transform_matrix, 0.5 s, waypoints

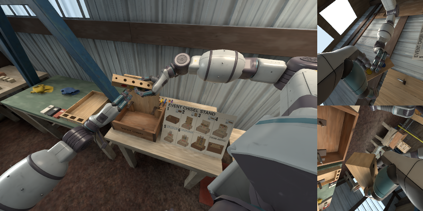R 604 -220 407, 73 67 -12, -62 58 -53, 35, tips 21 31 153, 30 86 154, 6 86 155. L 572 -111 364, 65 -75 -16, 38 50 -77, 74, tips 21 -11 153, 30 -105 155, 6 -106 154. Base. Head -32 44. Camera 121 -44 735, 61 -38 -69, -53 -85 0
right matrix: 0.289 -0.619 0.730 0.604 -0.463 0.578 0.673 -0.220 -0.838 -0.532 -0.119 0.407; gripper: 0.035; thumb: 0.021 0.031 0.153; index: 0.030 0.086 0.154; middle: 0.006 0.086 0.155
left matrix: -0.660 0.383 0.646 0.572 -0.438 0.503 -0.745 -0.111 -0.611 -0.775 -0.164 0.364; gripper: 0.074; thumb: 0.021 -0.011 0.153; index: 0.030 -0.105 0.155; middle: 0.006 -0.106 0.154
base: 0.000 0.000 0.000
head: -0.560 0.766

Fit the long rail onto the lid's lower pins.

right matrix: 0.197 -0.568 0.799 0.608 -0.344 0.723 0.599 -0.178 -0.918 -0.393 -0.053 0.373; gripper: 0.020; thumb: 0.023 0.054 0.146; index: 0.029 0.071 0.151; middle: 0.006 0.076 0.152
left middle: 0.006 -0.105 0.154
